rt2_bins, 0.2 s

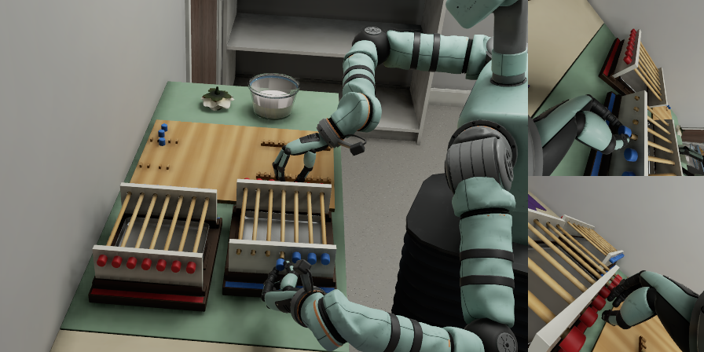R 426 209 89, 14 26 -96, 88 42 24, 14, tips 13 26 105, 20 52 105, 6 53 105. L 334 473 86, 37 -93 0, -69 -28 67, 5, tips 13 -26 104, 13 -50 106, 6 -38 54. Base. Camera 4 1363 890, 32 -78 -54, -91 -41 4

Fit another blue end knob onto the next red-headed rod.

0 128 128 128 128 128 128 209 128 128 128 127 129 129 128 128 128 128 128 128 128 128 128 255 128 128 128 128 128 128 128 128 128 128 128 128
